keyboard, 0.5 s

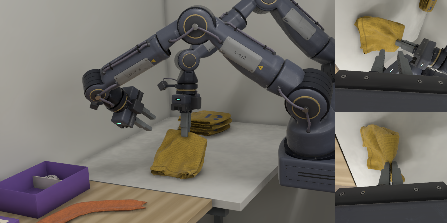R 31 470 1663, -7 99 -14, 45 16 88, 4. L -76 409 1579, 58 62 53, 30 -76 57, 26. Base. Camera 1362, -1 23 97, 100 5 0

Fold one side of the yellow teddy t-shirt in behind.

R> r43 w3 i4 q1 l2 x4
